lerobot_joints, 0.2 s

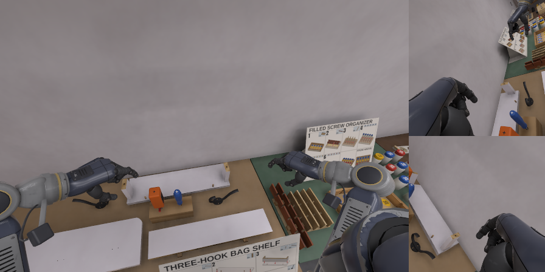R joints 93 15 -43 113 66 -98 -53, 380 -333 1190, 26 18 -95, 82 48 32, 41, tips 15 8 124, 15 85 125, 6 43 75, -10 40 66, -21 39 60. L joints 65 26 -47 122 74 -95 -36, 394 156 1263, 19 -30 -93, -50 79 -36, 42, tips 15 -8 124, 15 -85 125, 6 -44 74, -10 -40 66, -21 -39 60. Torso joints 842. Base. Camera 112 -16 1705, 69 -14 -71, -20 -98 0
{"right_j1.pos": 92.9, "right_j2.pos": 15.1, "right_j3.pos": -42.9, "right_j4.pos": 112.9, "right_j5.pos": 66.0, "right_j6.pos": -98.1, "right_j7.pos": -53.4, "right_grip.pos": 43, "right_thumb_x.pos": 15.2, "right_thumb_y.pos": 8.0, "right_thumb_z.pos": 124.4, "right_index_x.pos": 15.0, "right_index_y.pos": 85.2, "right_index_z.pos": 125.4, "right_middle_x.pos": 6.0, "right_middle_y.pos": 43.5, "right_middle_z.pos": 74.6, "right_ring_x.pos": -9.7, "right_ring_y.pos": 40.1, "right_ring_z.pos": 66.4, "right_little_x.pos": -21.2, "right_little_y.pos": 39.1, "right_little_z.pos": 60.0, "left_j1.pos": 65.3, "left_j2.pos": 25.9, "left_j3.pos": -47.1, "left_j4.pos": 121.9, "left_j5.pos": 74.0, "left_j6.pos": -94.7, "left_j7.pos": -35.6, "left_grip.pos": 44, "left_thumb_x.pos": 15.1, "left_thumb_y.pos": -7.8, "left_thumb_z.pos": 124.5, "left_index_x.pos": 14.8, "left_index_y.pos": -85.4, "left_index_z.pos": 125.3, "left_middle_x.pos": 6.0, "left_middle_y.pos": -43.9, "left_middle_z.pos": 73.9, "left_ring_x.pos": -9.9, "left_ring_y.pos": -40.2, "left_ring_z.pos": 66.0, "left_little_x.pos": -21.3, "left_little_y.pos": -39.4, "left_little_z.pos": 59.7, "t1.pos": 841.9, "forward.pos": 0.0, "left.pos": 0.0, "turn_left.pos": 0.0}

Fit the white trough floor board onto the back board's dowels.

{"right_j1.pos": 90.6, "right_j2.pos": 11.4, "right_j3.pos": -40.0, "right_j4.pos": 106.0, "right_j5.pos": 64.2, "right_j6.pos": -98.9, "right_j7.pos": -65.3, "right_grip.pos": 43, "right_thumb_x.pos": 15.2, "right_thumb_y.pos": 7.7, "right_thumb_z.pos": 124.4, "right_index_x.pos": 14.9, "right_index_y.pos": 85.4, "right_index_z.pos": 125.4, "right_middle_x.pos": 6.0, "right_middle_y.pos": 43.3, "right_middle_z.pos": 74.2, "right_ring_x.pos": -9.8, "right_ring_y.pos": 39.9, "right_ring_z.pos": 65.9, "right_little_x.pos": -21.4, "right_little_y.pos": 39.1, "right_little_z.pos": 59.7, "left_j1.pos": 70.1, "left_j2.pos": 15.7, "left_j3.pos": -50.5, "left_j4.pos": 120.1, "left_j5.pos": 69.5, "left_j6.pos": -96.9, "left_j7.pos": -47.6, "left_grip.pos": 44, "left_thumb_x.pos": 15.2, "left_thumb_y.pos": -7.6, "left_thumb_z.pos": 124.1, "left_index_x.pos": 14.8, "left_index_y.pos": -85.6, "left_index_z.pos": 125.2, "left_middle_x.pos": 6.0, "left_middle_y.pos": -43.9, "left_middle_z.pos": 74.0, "left_ring_x.pos": -9.9, "left_ring_y.pos": -40.2, "left_ring_z.pos": 66.0, "left_little_x.pos": -21.1, "left_little_y.pos": -39.4, "left_little_z.pos": 59.8, "t1.pos": 842.5, "forward.pos": 0.0, "left.pos": 0.0, "turn_left.pos": 0.0}
